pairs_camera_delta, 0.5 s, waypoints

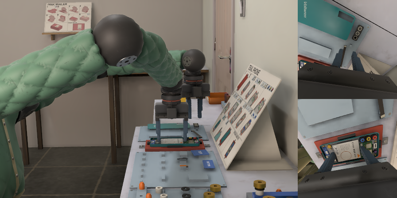R 79 133 1510, 2 98 19, 100 -2 -4, 78. L 175 62 1679, 3 99 14, 99 -5 16, 28. Camera 1269, -3 -98 -19

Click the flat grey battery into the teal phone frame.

R: position x=+0 y=-2 z=+0 rotation rx=+0.0 ry=+0.0 rz=+0.1 grip=-29 | L: position x=+0 y=+0 z=+0
